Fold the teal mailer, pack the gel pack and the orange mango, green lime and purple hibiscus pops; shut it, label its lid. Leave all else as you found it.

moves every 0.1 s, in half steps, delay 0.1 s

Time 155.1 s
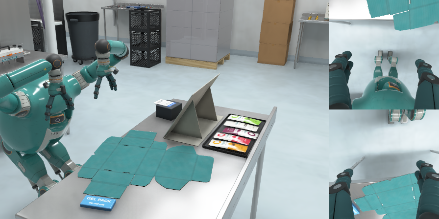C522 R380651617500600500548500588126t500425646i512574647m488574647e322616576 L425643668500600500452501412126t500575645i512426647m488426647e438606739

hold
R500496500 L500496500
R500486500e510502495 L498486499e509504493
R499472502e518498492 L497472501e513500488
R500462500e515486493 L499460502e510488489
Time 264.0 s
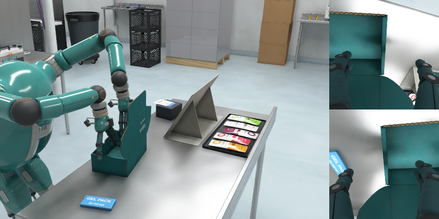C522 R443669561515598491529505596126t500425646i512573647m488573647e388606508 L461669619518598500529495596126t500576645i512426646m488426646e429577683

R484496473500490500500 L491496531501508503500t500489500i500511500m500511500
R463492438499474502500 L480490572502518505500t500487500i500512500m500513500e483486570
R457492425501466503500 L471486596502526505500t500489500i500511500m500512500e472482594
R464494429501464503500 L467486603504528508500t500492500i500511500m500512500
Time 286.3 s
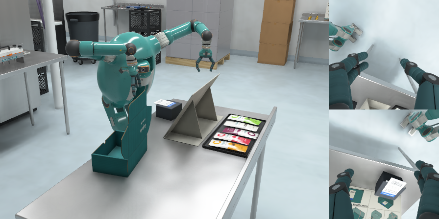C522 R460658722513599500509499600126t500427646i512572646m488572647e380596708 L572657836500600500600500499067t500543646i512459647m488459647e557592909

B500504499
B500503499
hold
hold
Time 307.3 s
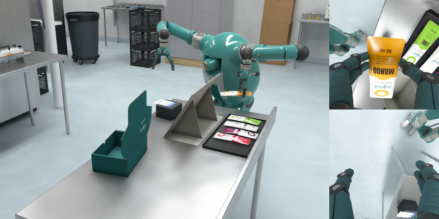C522 R500658843498599488597499475126t500427646i512572646m488572647e499595925 L618665734500600500491500400055t500537645i512464646m488464646e693603730

B511460532
B511460532
B511460532
B511460532
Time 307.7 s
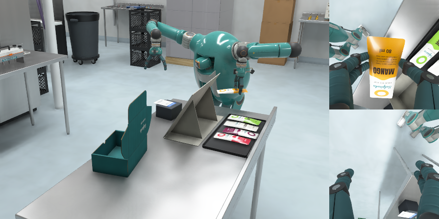C522 R486658844499599487599499485126t500427646i512572646m488572647e478595925 L615665746500600500501500400055t500537645i512464646m488464646e689603749

B511460532
B511461531
B511461531
B511461531
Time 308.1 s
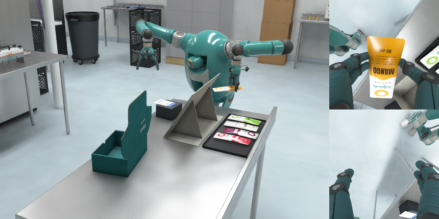C522 R470658842501599487600499495126t500427646i512572646m488572647e456595923 L609665760500600500511500401055t500537645i512464646m488464646e684603768

B510462530
B510463529
B510464529
B510465528
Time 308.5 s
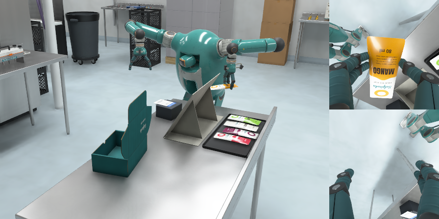C522 R458658840502599488600499505126t500427646i512572646m488572647e436595919 L603665770500600500520500402055t500537645i512464646m488464646e677603786

B509466527
B509467526
B508469525
B508470523
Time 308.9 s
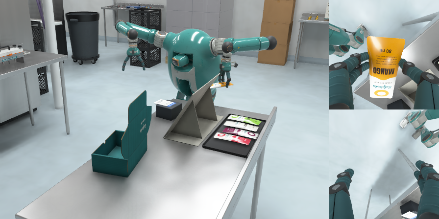C522 R447658837503599488599499513126t500427646i512572646m488572647e418595914 L597665779500600500528500404055t500537645i512464646m488464646e669603801

B507472522
B507473521
B507475520
B506477518
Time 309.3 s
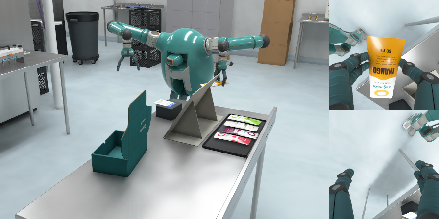C522 R438658834504599488598499519126t500427646i512572646m488572647e404595908 L592665786500600500535500406055t500537645i512464646m488464646e662603813

B505479517
B505481515
B505483514
B504485512
